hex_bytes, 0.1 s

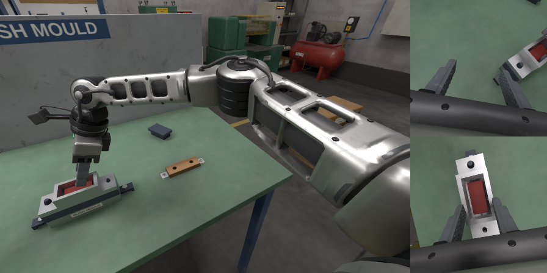R -299 325 300, -37 90 -21, -49 0 87, 44. L -490 313 217, 18 64 75, 97 0 -23, 70. Base. Camera 1316, 0 58 81, 100 0 0

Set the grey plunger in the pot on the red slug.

7788697967B28418899A58008008008008008005D6800800800
